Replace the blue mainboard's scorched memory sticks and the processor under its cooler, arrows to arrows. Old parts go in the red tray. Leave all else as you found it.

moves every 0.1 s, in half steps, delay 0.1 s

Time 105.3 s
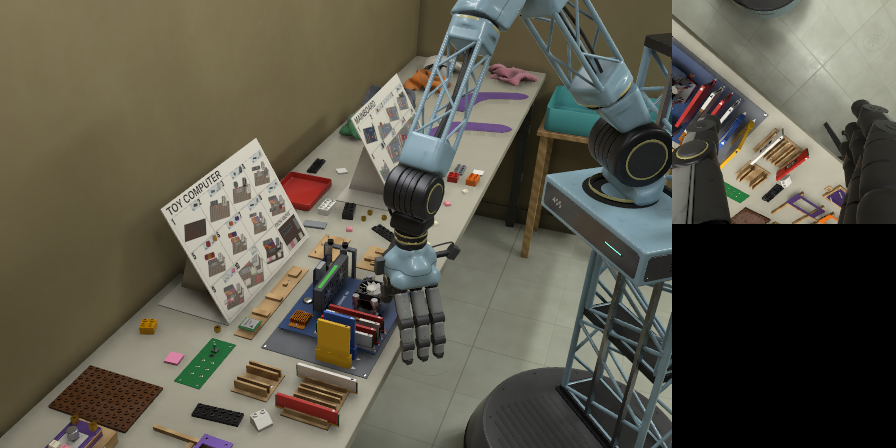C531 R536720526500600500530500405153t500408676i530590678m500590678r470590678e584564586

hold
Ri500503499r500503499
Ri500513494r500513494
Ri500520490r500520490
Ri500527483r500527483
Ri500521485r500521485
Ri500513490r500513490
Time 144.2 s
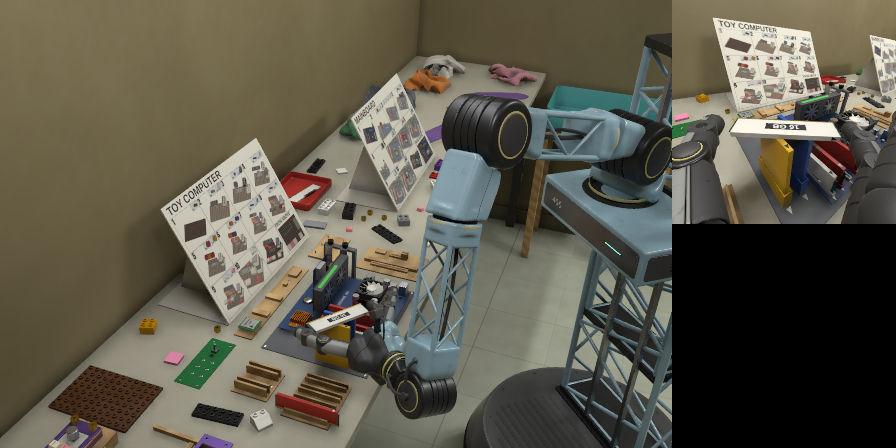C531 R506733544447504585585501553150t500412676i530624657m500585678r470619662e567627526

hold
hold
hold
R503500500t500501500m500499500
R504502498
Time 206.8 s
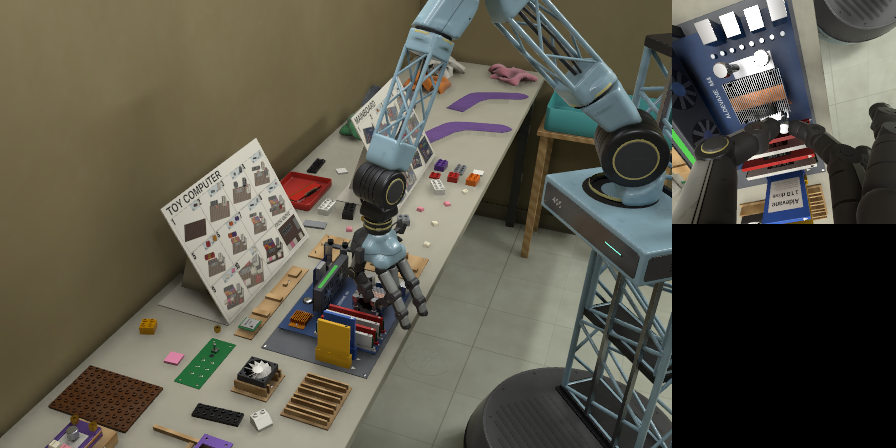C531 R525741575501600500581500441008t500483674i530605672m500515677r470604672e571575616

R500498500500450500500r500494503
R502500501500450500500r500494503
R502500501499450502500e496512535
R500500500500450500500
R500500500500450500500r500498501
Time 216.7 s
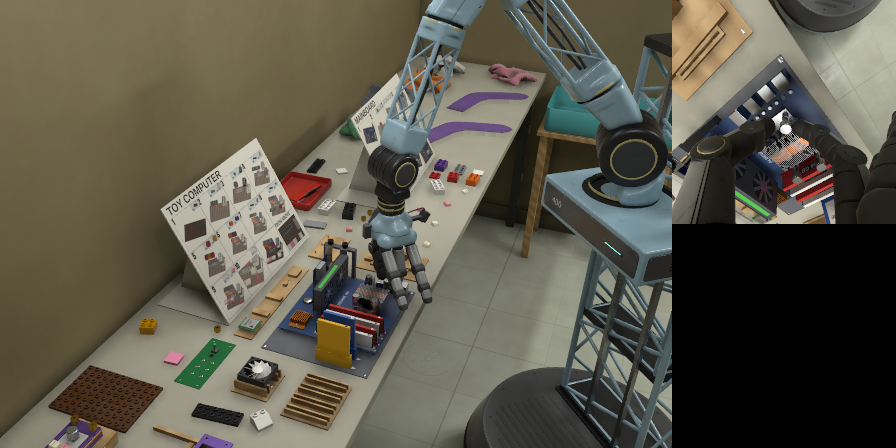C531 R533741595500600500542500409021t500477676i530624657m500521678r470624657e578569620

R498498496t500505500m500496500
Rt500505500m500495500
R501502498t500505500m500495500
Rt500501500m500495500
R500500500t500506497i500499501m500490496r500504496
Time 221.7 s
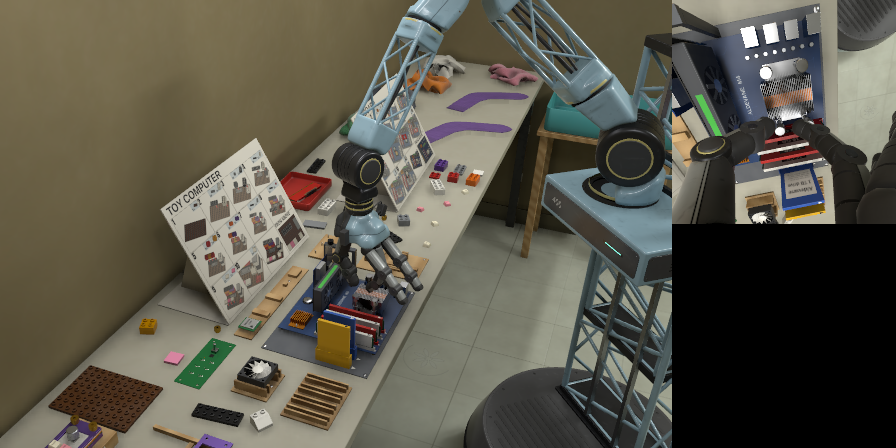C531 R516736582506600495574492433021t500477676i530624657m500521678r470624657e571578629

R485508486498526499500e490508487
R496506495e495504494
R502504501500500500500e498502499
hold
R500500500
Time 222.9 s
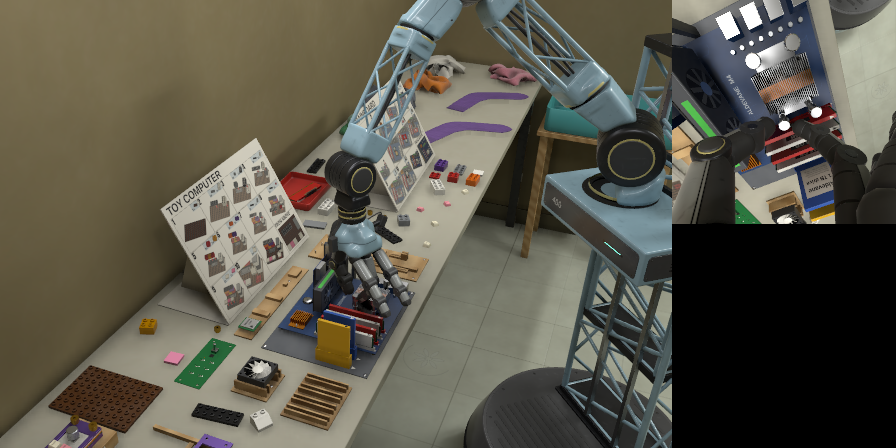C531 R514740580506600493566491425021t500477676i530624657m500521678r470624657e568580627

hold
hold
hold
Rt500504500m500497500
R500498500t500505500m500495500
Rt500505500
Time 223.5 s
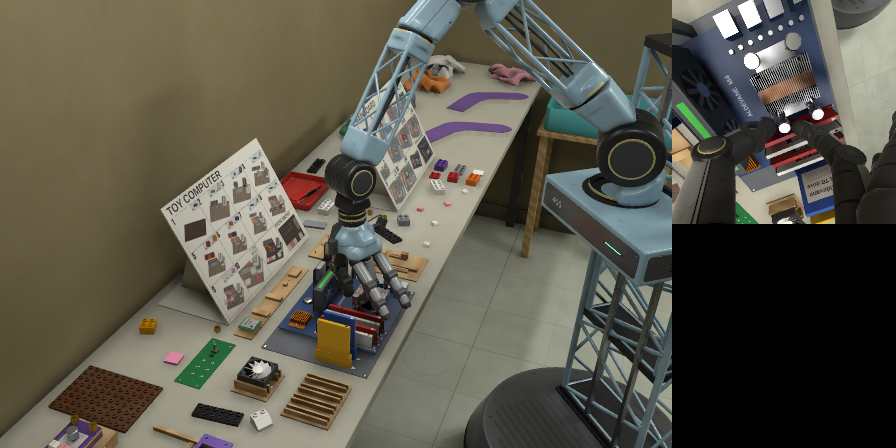C531 R514741580506600493566491425018t500479676i530624657m500519678r470624657e567581627

R500500500t500505500m500495500
Rt500501500m500499500
Rt500512495i500497503m500481492r500497502
Rt500523488i500493506m500464480r500493506
R500500500500496500500t500532482i500493506m500453469r500492506
R500500500500476500500i500492506m500454470r500492506
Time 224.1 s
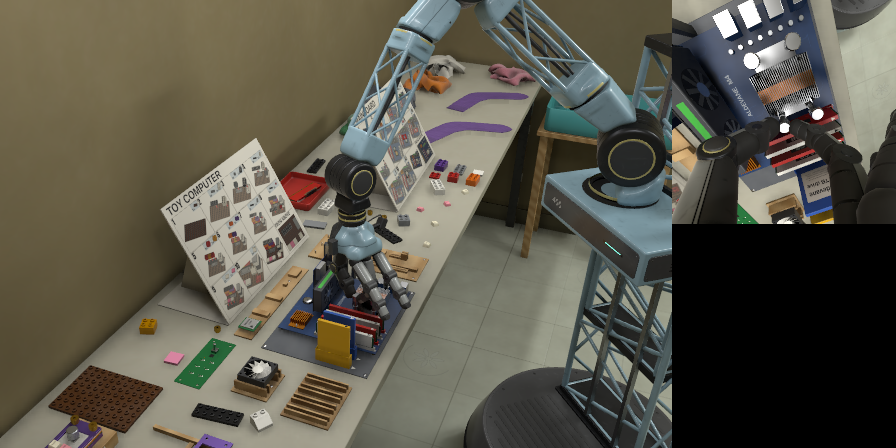C531 R514741580506600494566491425009t500483675i530620661m500516678r470620661e567581627

R500500500500458500500i500492506m500454470r500492506
R500498500500448500500i500492506r500492505
R500498500500446500500i500492505r500492505
R500498500500446500500i500492505r500492505
R500498500500446500500i500493504r500492505
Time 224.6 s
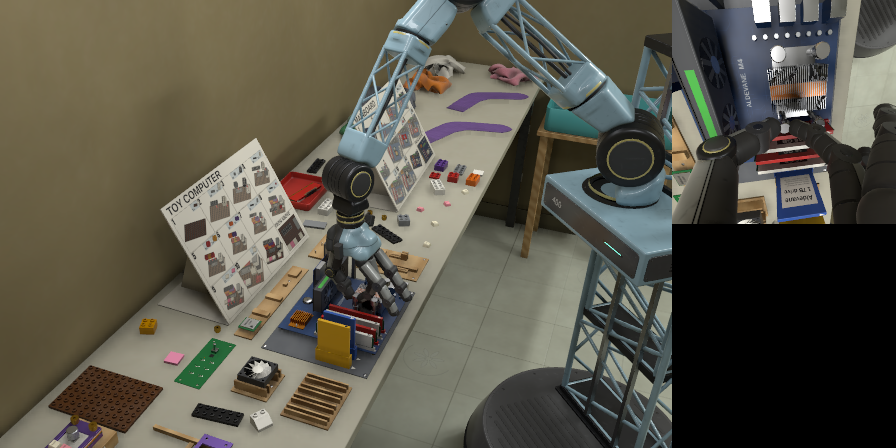C531 R514741580508600497591491458008t500484675i530608670m500515677r470607669e566585632

R500498500500448500500i500492504r500492504
R502498501500448500500r500492504
R502498501500446500500i500494503r500494503
R502500501500450500500i500494502
R502498501500470500500
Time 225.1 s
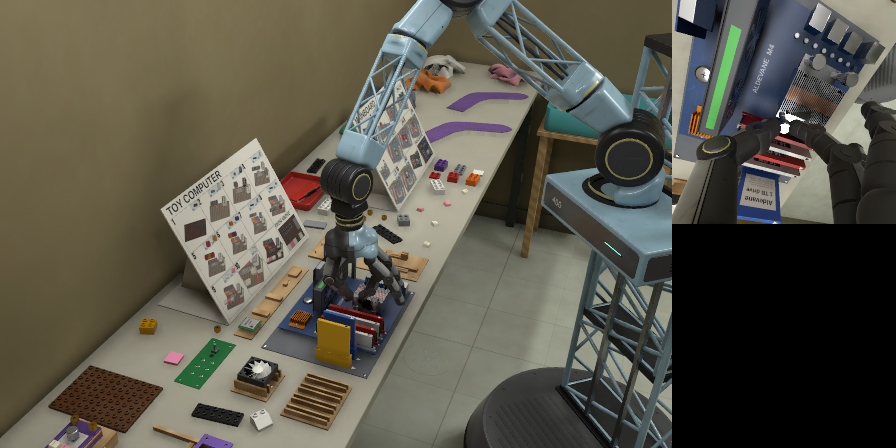C531 R514741580509600501599491508008t500484675i530598675m500515677r470596676e564588636

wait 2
R500498503t500523489m500463480
Rt500508497m500486495
Rt500499500m500499500
Rm500501500
Rt500500499
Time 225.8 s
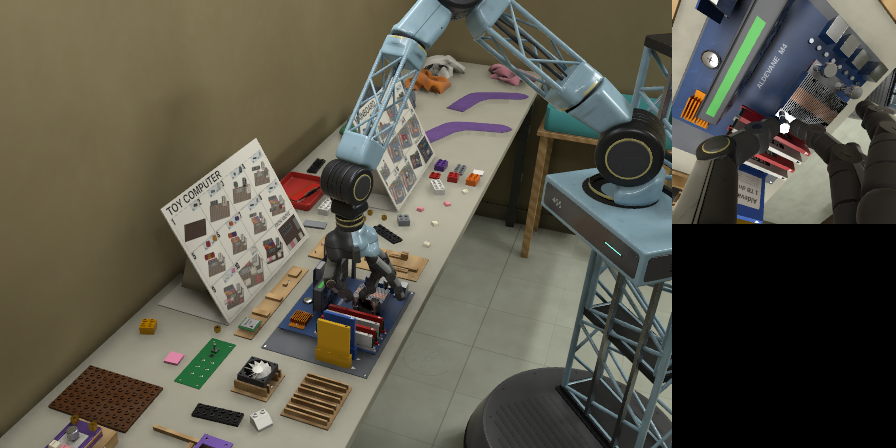C531 R514741580509600502598491516012t500482676i530594676m500517678r470595676e564589636

Rt500500499m500500499
Rt500498499i500504498m500502499r500504498
R500500500500506500500t500497500m500503500
R500500500500538500500i500503499m500502500
R500500500500572500500i500508497r500507496
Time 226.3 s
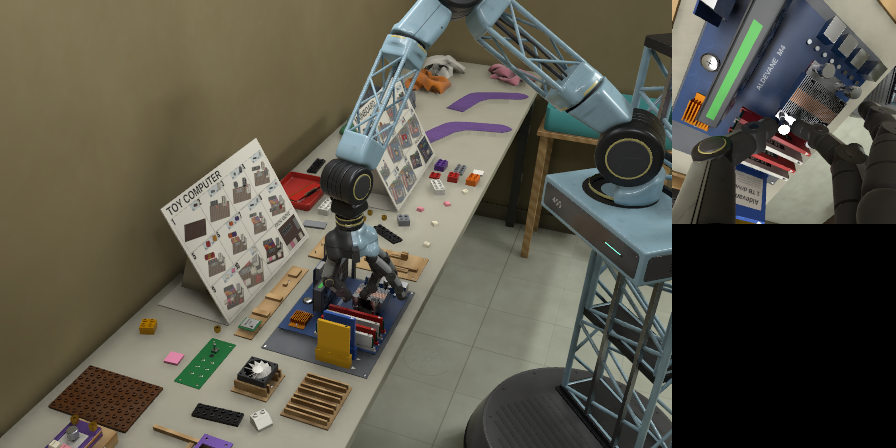C531 R514741580509600501600491504018t500479675i530597674m500520678r470598674e564588635

R503500500500586500500i500513493m500501500r500515492
R502500501500588500500t500498500i500516490r500516490
R502500501500590500500t500498501i500516489r500516489
R500500500500582500500i500512492r500512491
R500498500500550500500i500509494r500508493
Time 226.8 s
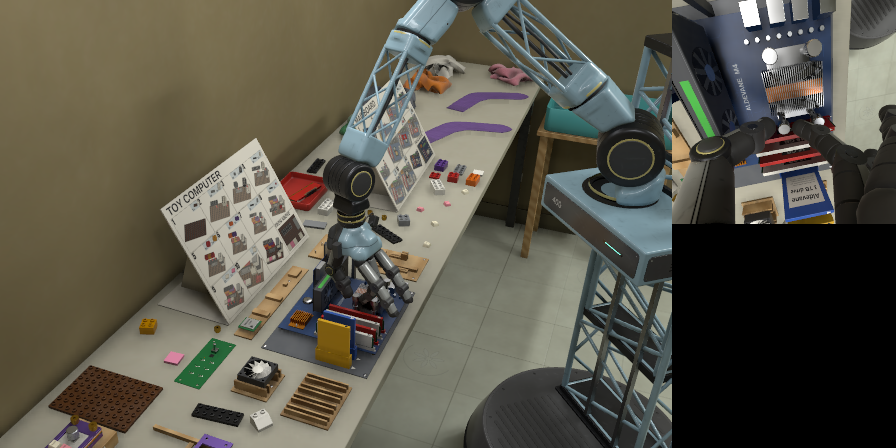C531 R514741580506600494571491431021t500477676i530619661m500521678r470620661e567582627

R500498500500518500500i500505496r500504496
Rr500502498
R500500500r500505496
Rt500502500i500501499m500499500r500504496
Rt500505500m500496500r500503497
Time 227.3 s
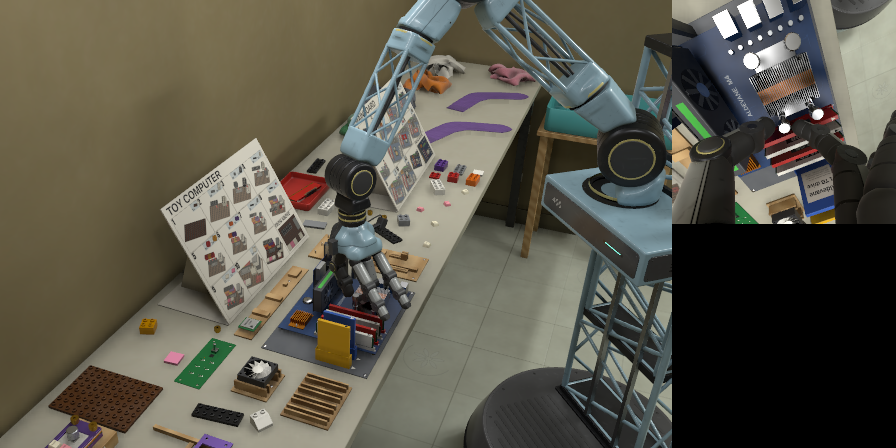C531 R514741580506600493565491425021t500477676i530624658m500521678r470623658e567581626

R500498500t500505500
Rt500505500m500496500
R500500500t500505500m500501500
R500500500t500501500m500499500
Rt500512495i500499500m500480492r500497503
Rt500523488i500496503m500463480r500493506
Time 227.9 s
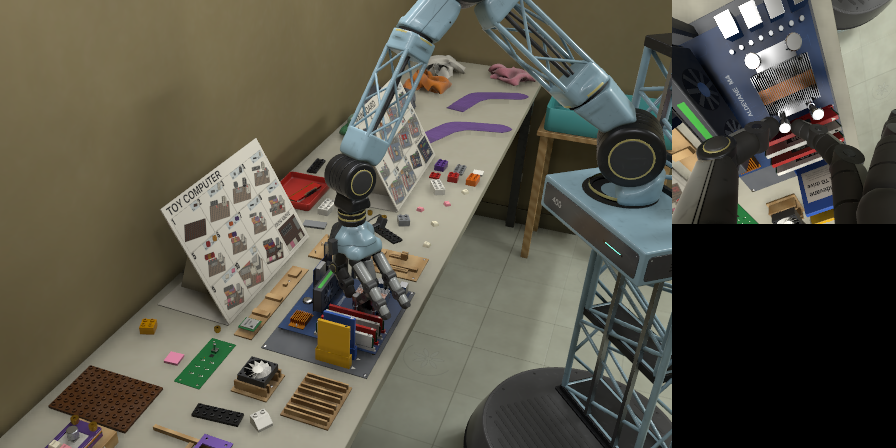C531 R514741580506600493566491425011t500483676i530622660m500517678r470624657e567581626

R500500500500496500500t500531482i500493505m500453470
R500500500500478500500i500494505m500455471r500492506
R500498500500458500500t500531483i500496503m500454471r500492506
R500498500500448500500i500498501r500492506
R500498500500446500500i500498501r500492505
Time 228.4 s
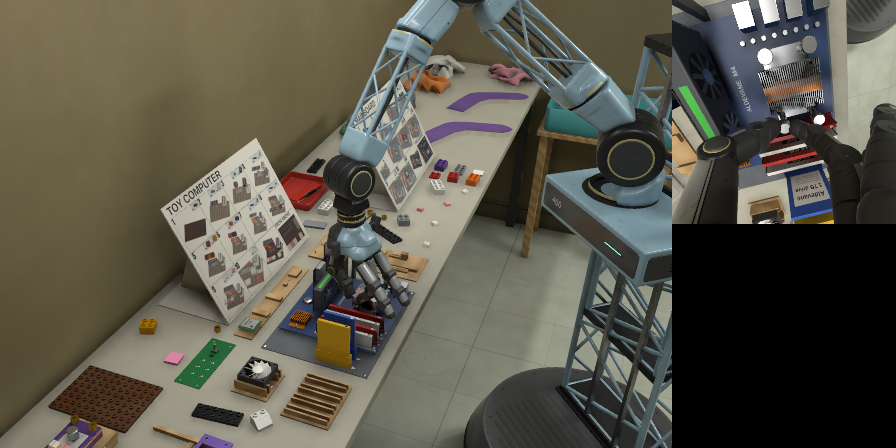C531 R514741580507600496583491445008t500484675i530610669m500515677r470612667e566583629

R500498500500446500500i500497502r500492505
R500498500500448500500i500494503r500492505
R500498500500448500500i500495503r500492505
R502498501500446500500i500496502r500494503
R502498501500446500500i500495502r500497501
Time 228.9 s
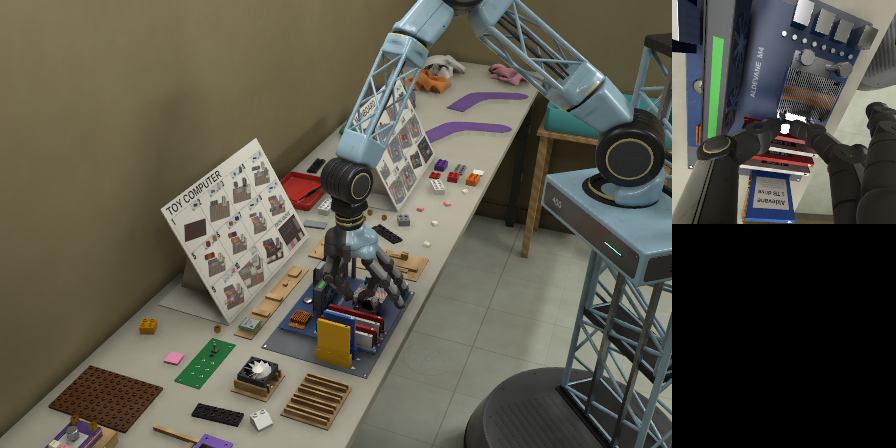C531 R514741580509600500599491493008t500484675i530604672m500515677r470600674e565587634

R502498501500452500500e495516524
R502498501500470500500i500495502r500497501
Ri500495502r500496502
hold
hold
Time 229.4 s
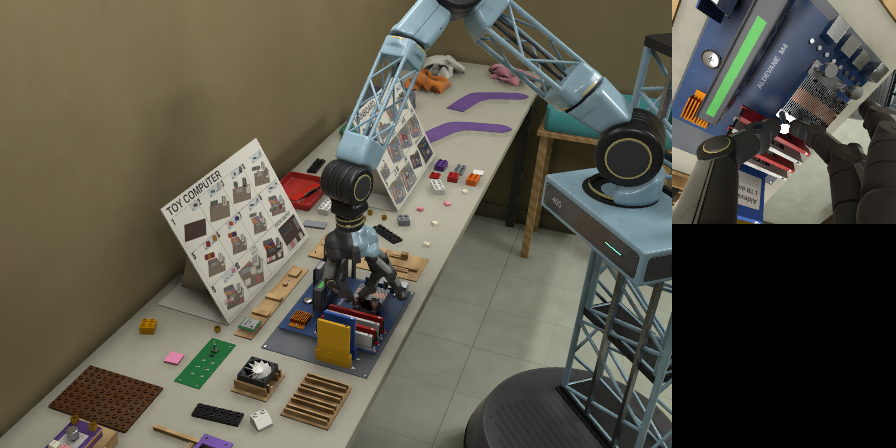C531 R514741580508600502598491517008t500484675i530595676m500515677r470595676e564589637

Rt500516493i500500501m500475488
Rt500499500i500502499m500499500r500501499
Rm500500501
Rm500501500
Rt500500499
Rm500500499
Rt500496499i500502499m500504499r500502499
Rt500491500i500513493m500509500r500514493
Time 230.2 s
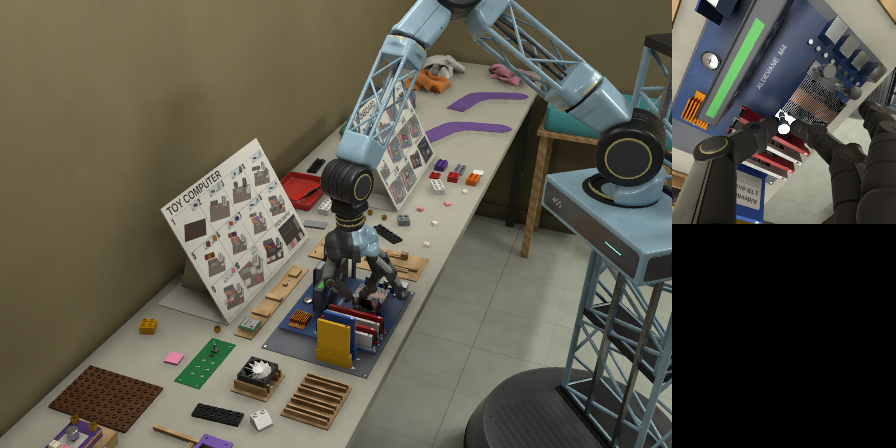C531 R514741580509600502598491516015t500480675i530597675m500518677r470596675e564589637

R500494500t500486500i500520488m500512500r500517490
R500488500t500487501i500519488m500512501r500516490
R500480500t500489501i500513491m500510501r500515489
R501474498500504500500i500508493m500506500r500511492
R504474488499520504500i500505496r500508494
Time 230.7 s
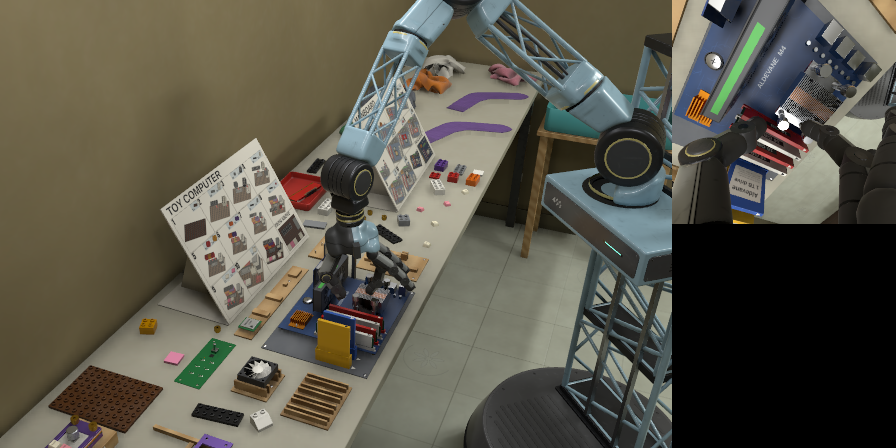C531 R514737580508600502599491515047t500464676i530621660m500534678r470621660e566587637

R507480478500538507500
R510490473500548507500m500501500
R509500474500550507500r500501499
R509510474501550506500
R506518475502544507500
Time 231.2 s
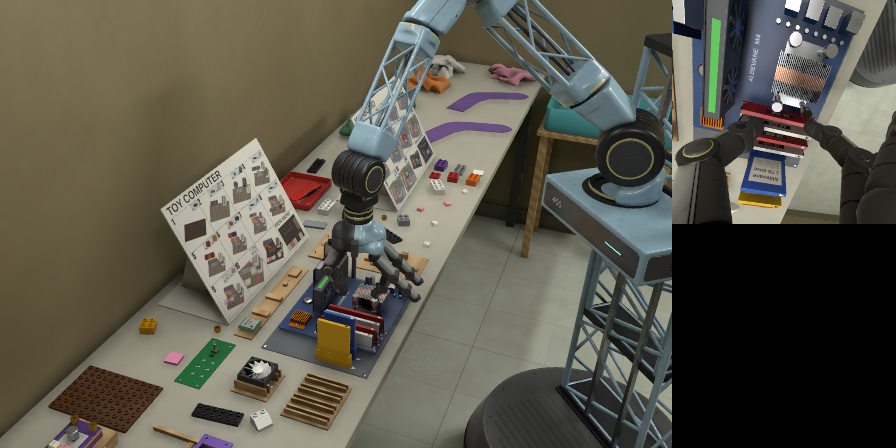C531 R516736573502600499596498473049t500463676i530625657m500535678r470623658e569579627

R505530484502526504500r500502498
R504534495
R502522501
R502508501500500500500
R500498500
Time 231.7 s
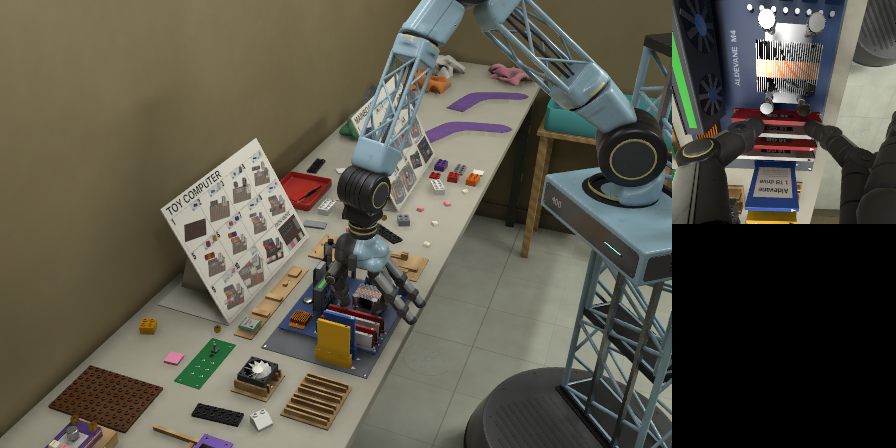C531 R517742571500600500592500461049t500463676i530625657m500535678r470623659e566580621

Rr500503497
hold
hold
R484500515
R470500530
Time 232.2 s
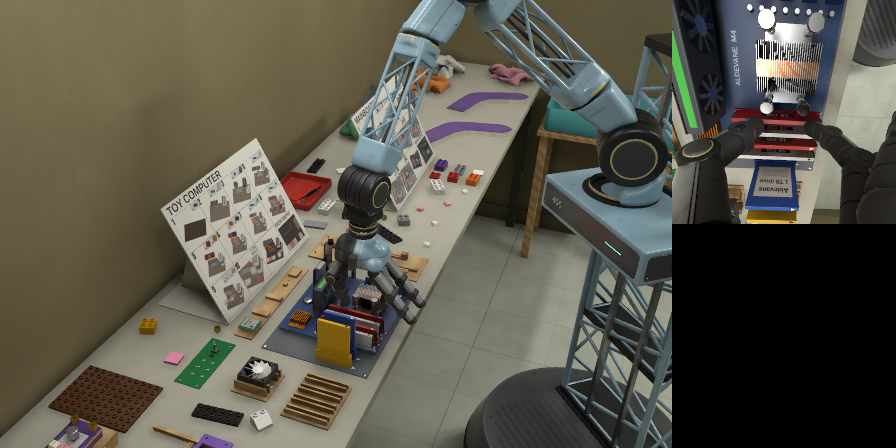C531 R517742572500600500592500462049t500463676i530625657m500535678r470622659e567580621

R488502529
R515500516
R527500510
R526500515m500505501
R525500524m500509502
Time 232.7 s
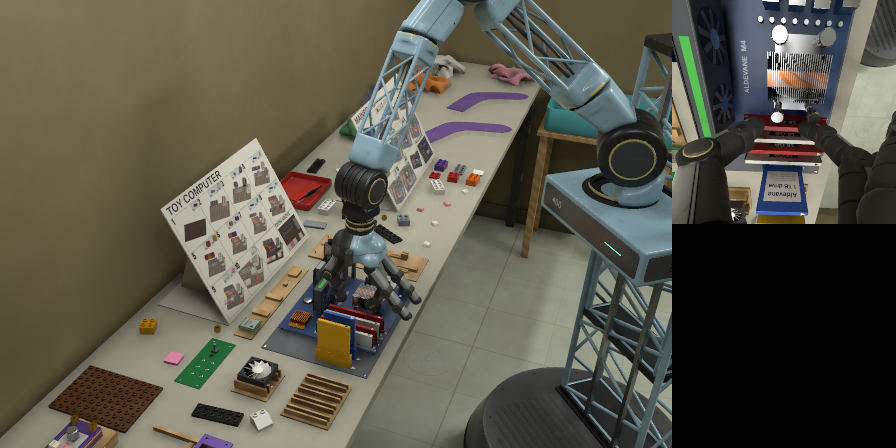C531 R516742575499600499592500460040t500463676i530624657m500526676r470622659e567580623

R527500530m500513502
R533500530m500516503
R539502525502496497500m500519503
R536502515m500523503
R530502507m500528503
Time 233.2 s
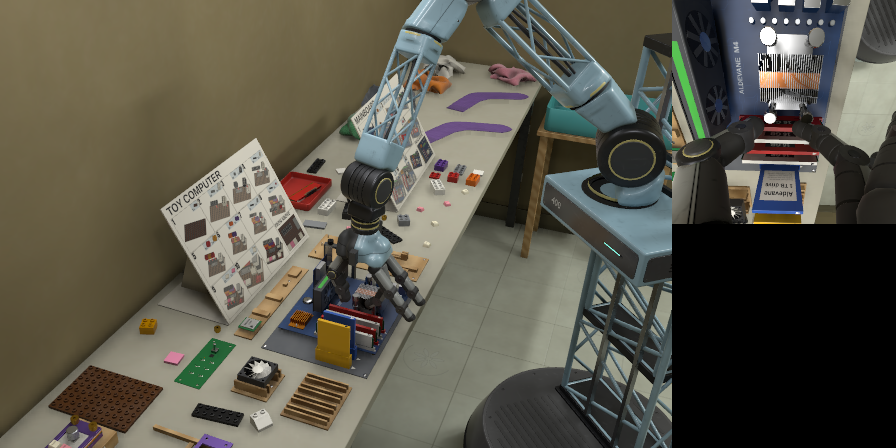C531 R518742574498600499591501459035t500463676i530624657m500521676r470622659e569578622

R528502503m500531503
R523502490m500509500
R527502478t500507499m500493499
R524502475501498498500t500511498m500488499
R478504499t500515498
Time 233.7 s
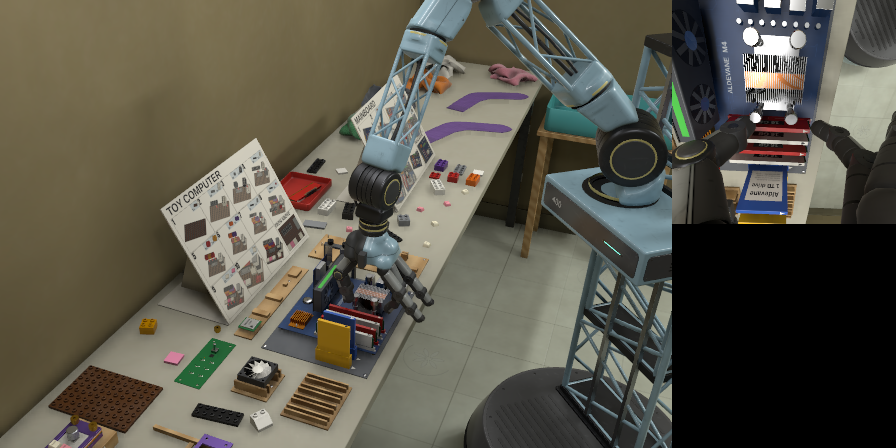C531 R523741571499600500592501462063t500454677i530624657m500540678r470622659e569577619

R434502528t500515498m500495500
R450502533t500507499
R500500520t500499500
R524498511t500496501
R524500515
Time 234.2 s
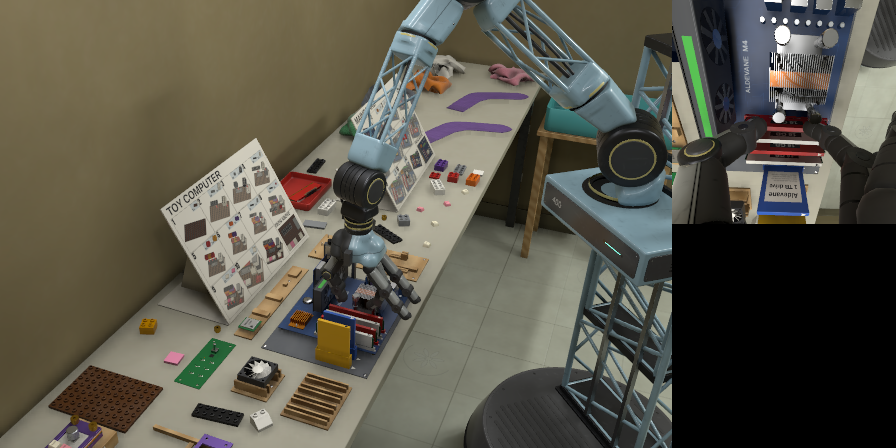C531 R515742575500600500592500461044t500466675i530624657m500533678r470622659e567581624

R522500524
R523500530m500504500
R530500530m500505500
R526502515t500499500
R512502487m500495500
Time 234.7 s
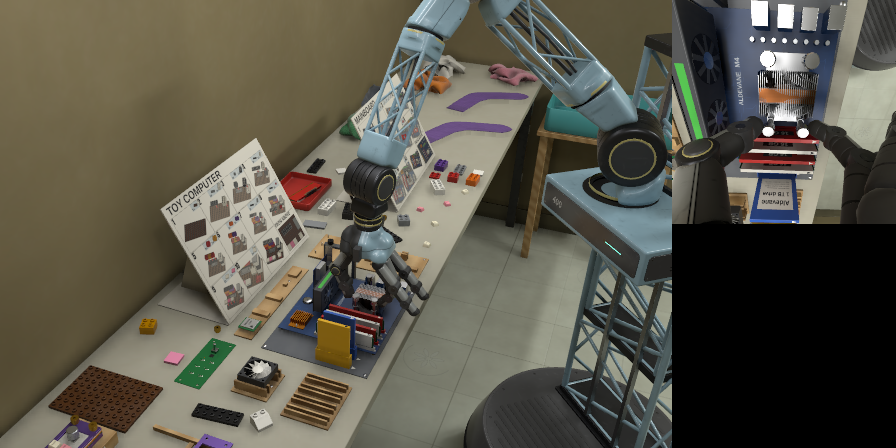C531 R520742580500600500592500460054t500462676i530624657m500539678r470622659e569578624

R503500472m500497500
R507500470t500504499
R516500472t500507499
R526500469t500510499
R522502474t500513498
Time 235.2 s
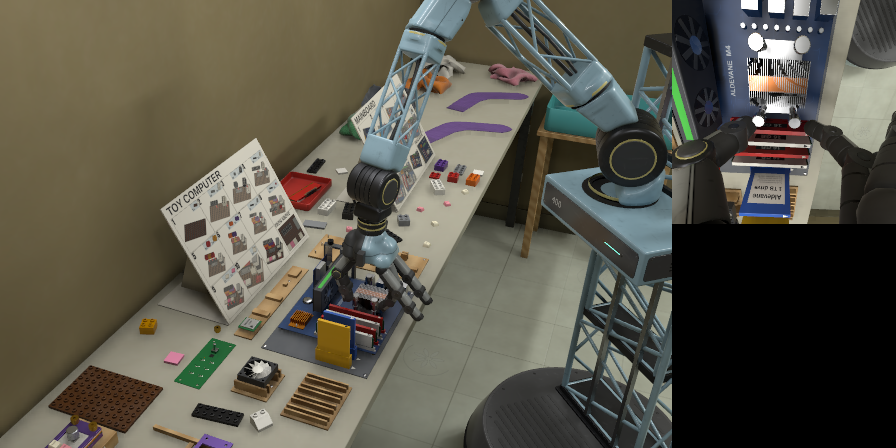C531 R522741573499600500592501462060t500453677i530624657m500536678r470622659e569577620

R476502502t500516498
R429502531t500513498
R449502534
R501500518t500499501
R526496509t500495501
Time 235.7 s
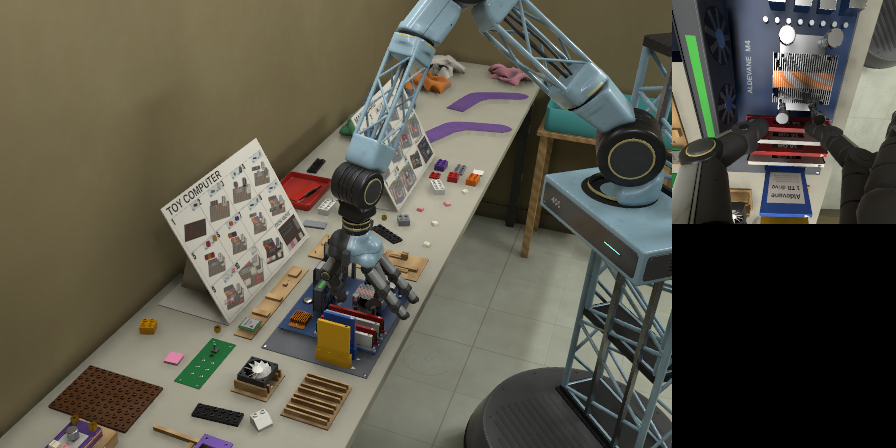C531 R515742575500600500592500461043t500469675i530624657m500534678r470622659e567581624

R524500515t500494501
R520500523
R523500530m500501500
R522500521
R520502500t500499500m500492499
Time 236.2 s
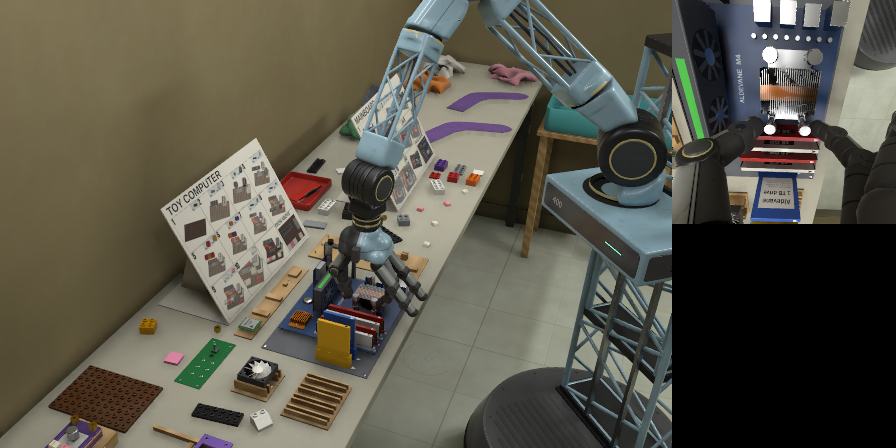C531 R520742580500600500592500461054t500463676i530624657m500540679r470622659e569578625

R512500481m500493499
R505500474
R507500470t500505500m500499500
R516500472t500508499
R526500472t500510499
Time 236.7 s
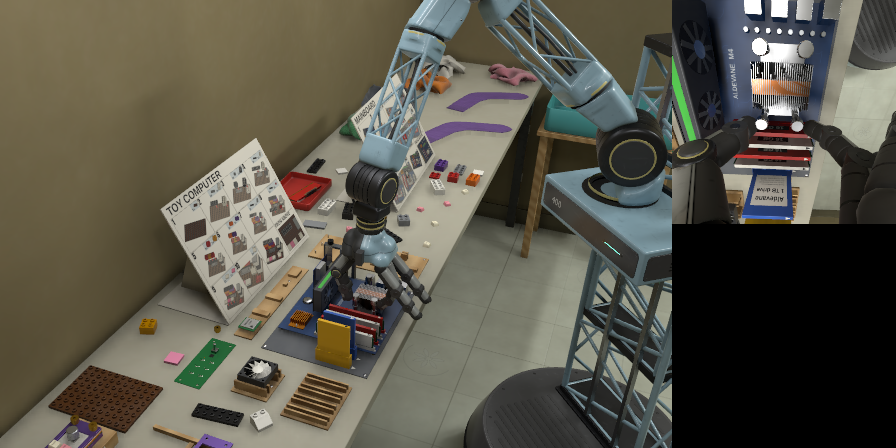C531 R521741575499600500592501461057t500454677i530624657m500535678r470622659e569578622

R522502477t500513498m500501500
R476502505t500515498
R429502531t500512498
R447502533
R501500518t500499500
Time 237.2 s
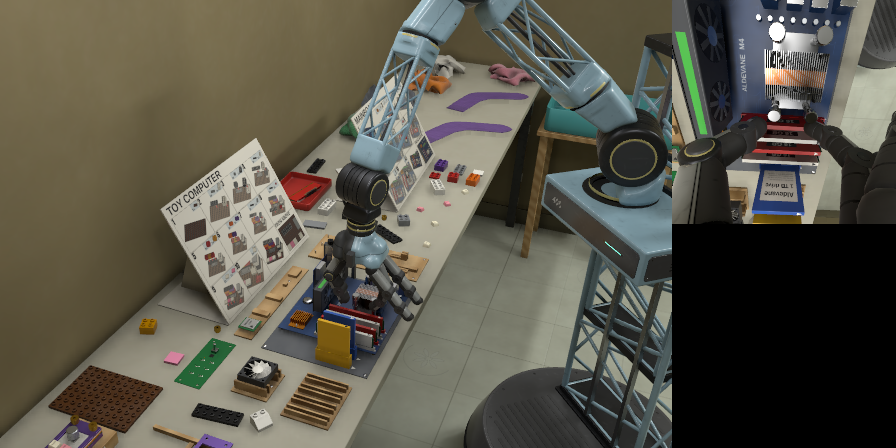C531 R514742576500600500592500461046t500468675i530624657m500537678r470622659e566581623

R527498510t500495501m500498500
R526500515t500494501
R520500523
R518500529
R518502516
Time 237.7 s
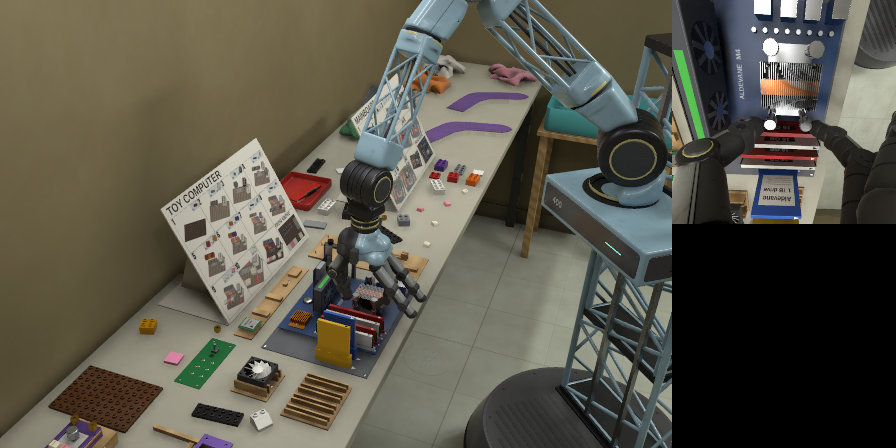C531 R519741579500600500592500461057t500463676i530624657m500542679r470622659e569579624

R520502497m500491499
R513500482m500492499
R505500476
R506500472t500505499
R514500471t500508499
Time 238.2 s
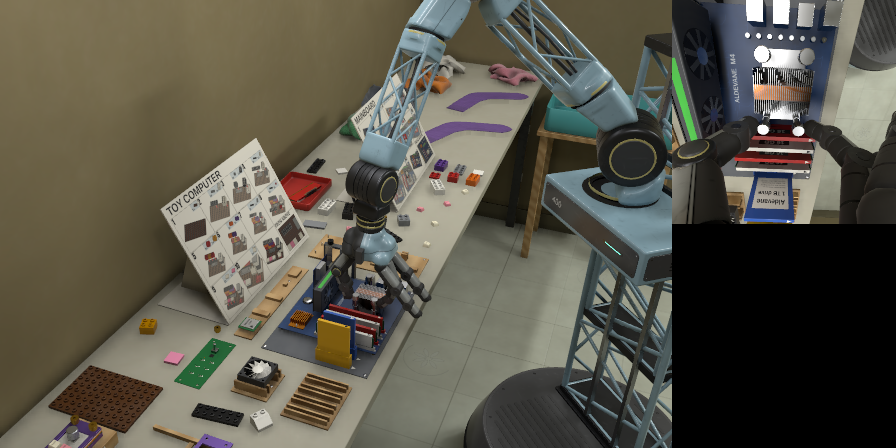C531 R521742576499600500592501461056t500455676i530624657m500534678r470622659e569578622

R524500471t500510499m500499500
R522502477t500514499m500502500
R478502503t500515498
R431500531t500512498m500502500
R450502533
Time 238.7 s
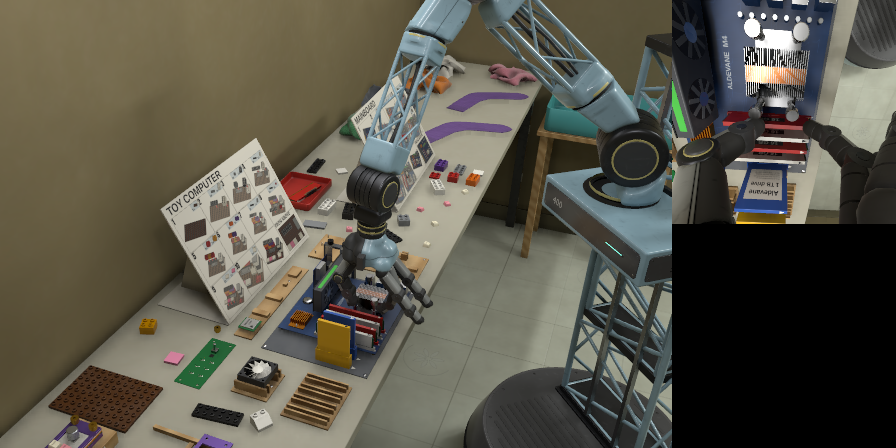C531 R516742574500600500592500462045t500467675i530624657m500535678r470622659e567580622

R501502518t500498500m500501500
R524498511t500495501
R525500516t500494501
R522500524
R520500530
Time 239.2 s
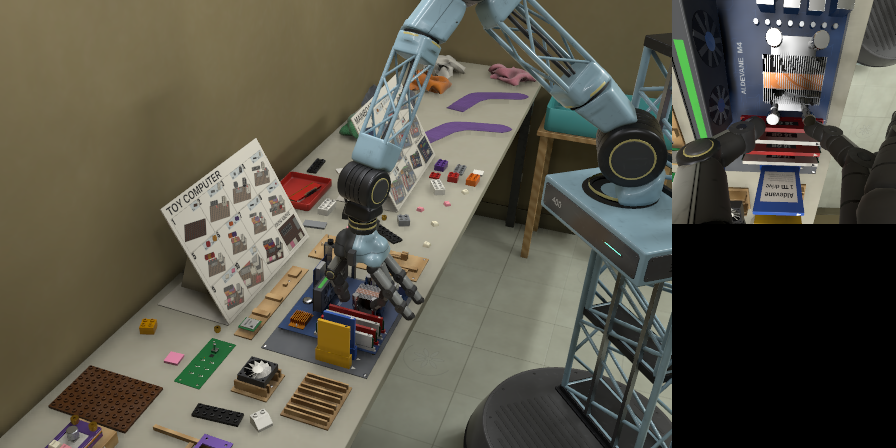C531 R518741577500600500592500460055t500463676i530624657m500541678r470622659e568579623

R518502519m500494500
R521502498m500492499
R514500481m500493499
R505500474m500497500
R506500472t500505499m500499500
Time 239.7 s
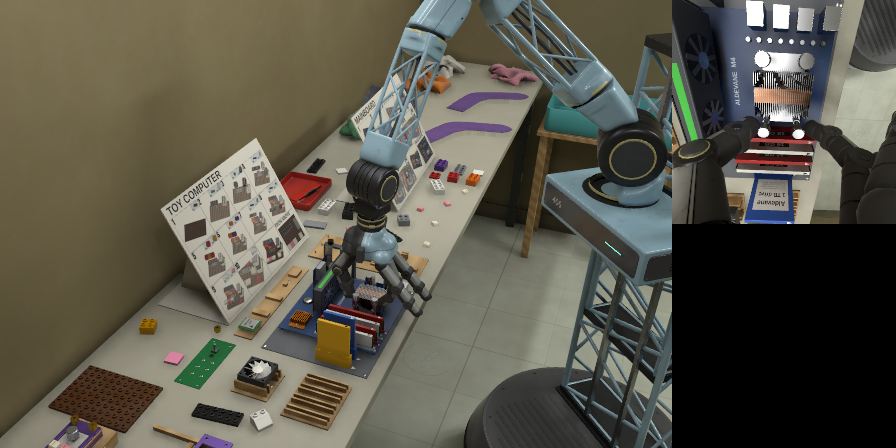C531 R521742577499600500592501461056t500456676i530624657m500535678r470623659e569578622

R516500472t500508499m500499500
R526502472t500511499m500501500
R530502473t500514499m500501500
R526502485t500516498
Rt500513498
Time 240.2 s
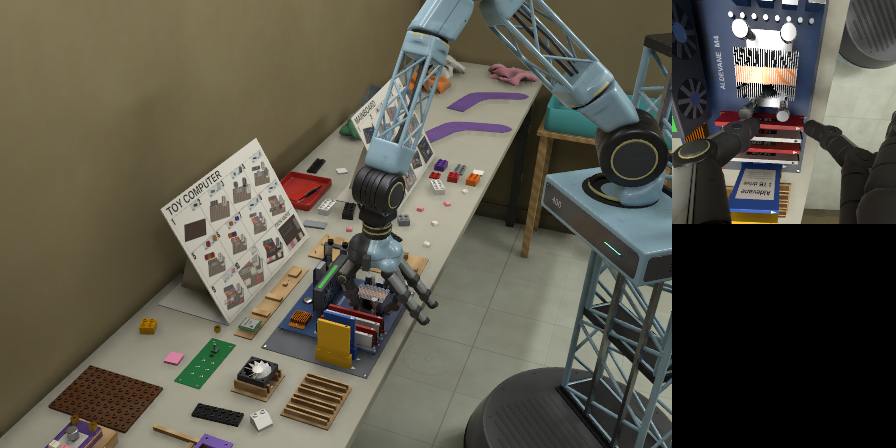C531 R525742571500600500592501462049t500463676i530624657m500535678r470623659e570576617

Rt500502500
Rt500496501
R492500501
R451500518
R419500534t500498500
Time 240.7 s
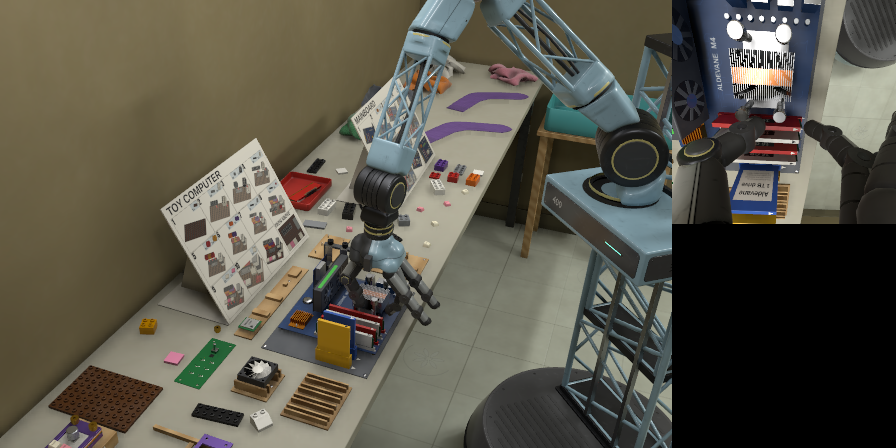C531 R521742572500600500592500462048t500465676i530624657m500536678r470623659e568578619

R449500534t500497500
R500500520
R524498511t500499500
R524500515e510492507
R522500524
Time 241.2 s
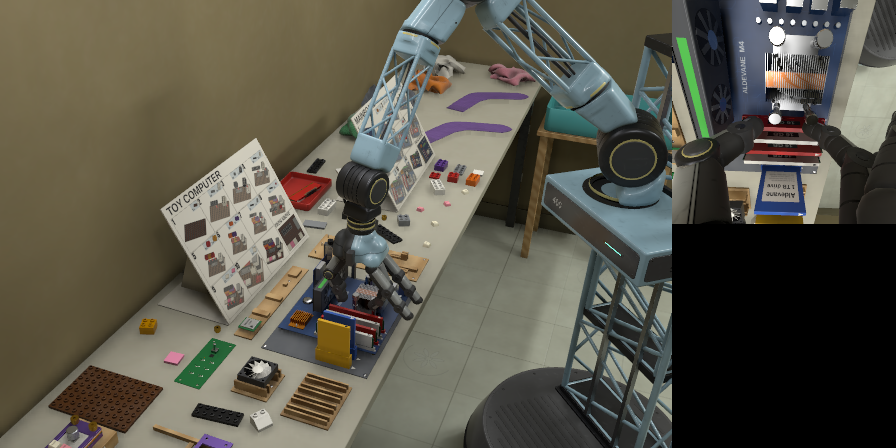C531 R517742575500600499592500461052t500462676i530624657m500538678r470623659e568580623

R518500529
R518502516m500493499
R520502497m500491499
R513498482m500493499
R504498475t500502500
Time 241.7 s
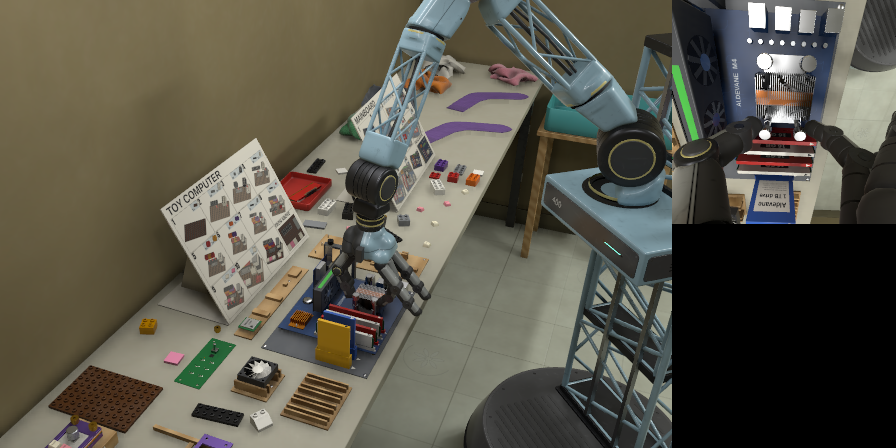C531 R521742578500600500592500461054t500457676i530624657m500535678r470623659e570578624

R506500472t500506499m500500501
R514500471t500509499m500501500
R524500471t500511498
R522502477t500515498
R478502506t500516498
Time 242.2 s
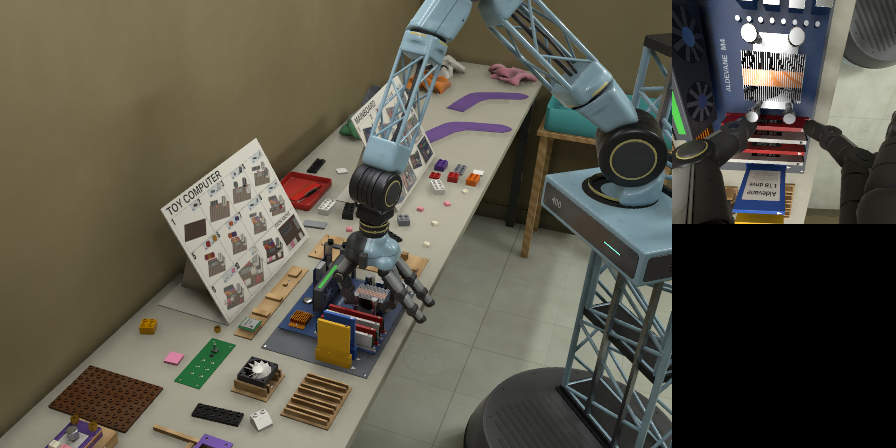C531 R524742571500600500592500462051t500461676i530624657m500535678r470623659e569577619

R426500529t500506499
R447502530t500498500
R500500517t500496501
R524498511t500496501
R525500516
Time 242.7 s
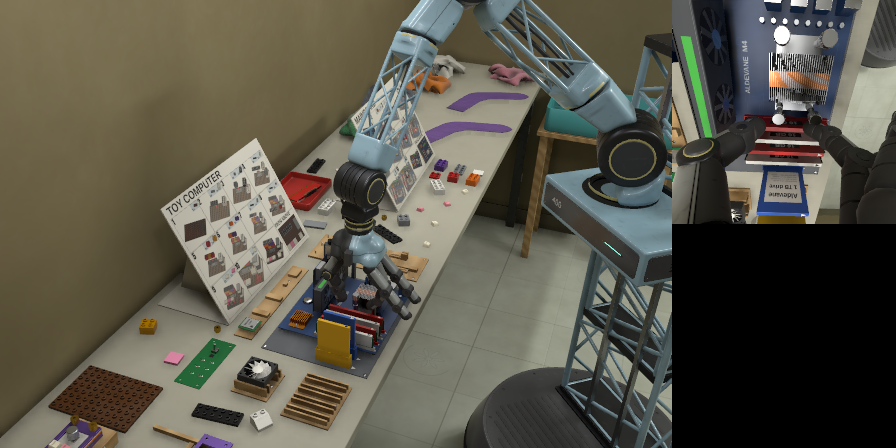C531 R516742575499600500592500461046t500464676i530624657m500533678r470623659e567580623

R522500524
R520500530
R518502516
R520502497m500492500
R512498481m500493500
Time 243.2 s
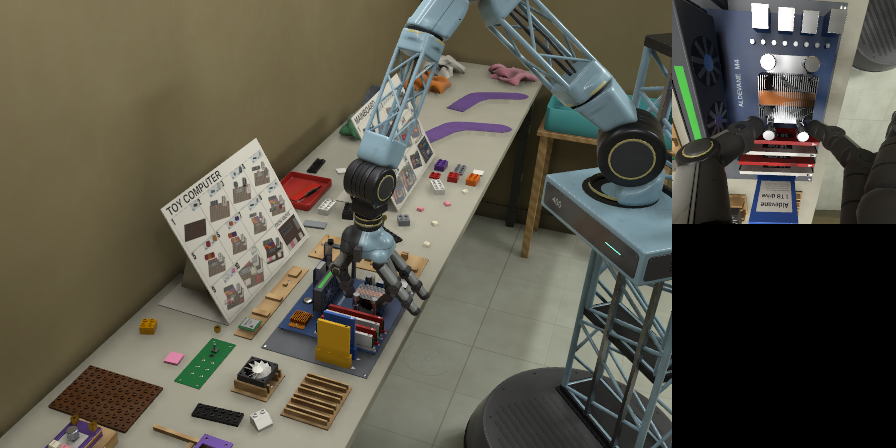C531 R521742579500600500592500461051t500462676i530624657m500537678r470623659e570578624

R504498475m500498500
R505500476
R514500478t500504499m500501500
R524500475t500506499m500501500
R518502476t500508499
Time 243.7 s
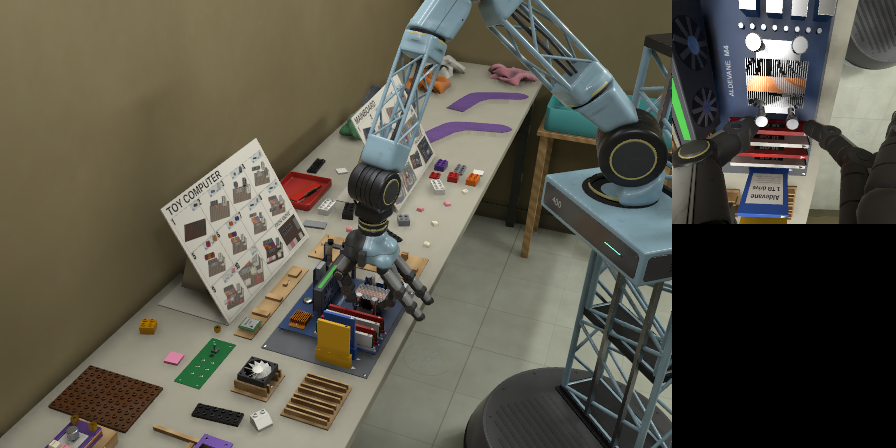C531 R522742574499600500592501462055t500457677i530624657m500535678r470623659e569578621

R472500504t500509499
R426500529t500504500
R447502533t500499500
R500500520
R524498511
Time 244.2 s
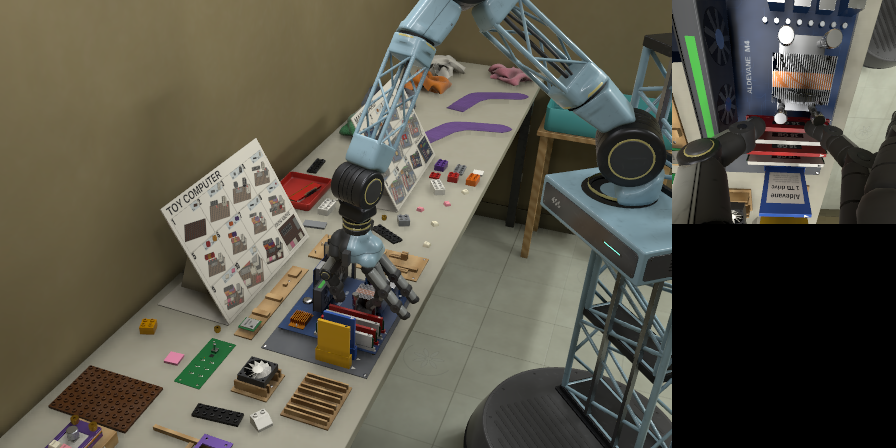C531 R514742576500600500592500461049t500464676i530624657m500536678r470623659e567581624

R526500515
R522500521
R520500527
R519502514m500497499
R521500496m500496499
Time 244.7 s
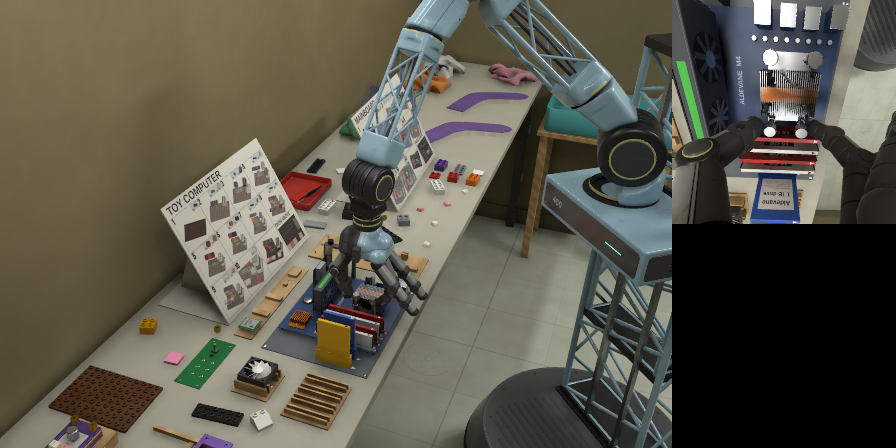C531 R520742580500600500592500461051t500463676i530624657m500537678r470623659e569578625

R513498482
R504500478
R505502476
R514500475t500504499
R522500474t500506499
